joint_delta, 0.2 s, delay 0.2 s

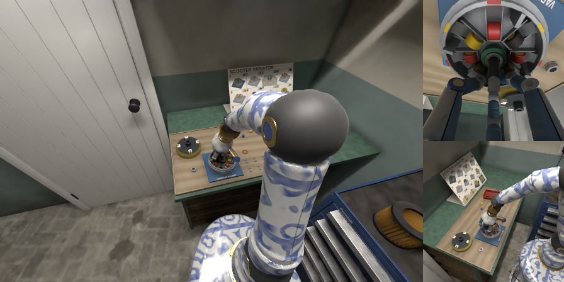R joints -1 11 1 124 18 28 -102, 487 47 64, 30 16 -94, 1 99 17, 6, tips 0 -13 147, 12 8 146, -5 3 146. Torso joints 480. Base. Head -8 47. Camera 19 140 645, 68 -10 -73, -14 -99 0

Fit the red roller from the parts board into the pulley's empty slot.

R500498499498498504502494t500507497i492492495m503499499 B500500500 E500500
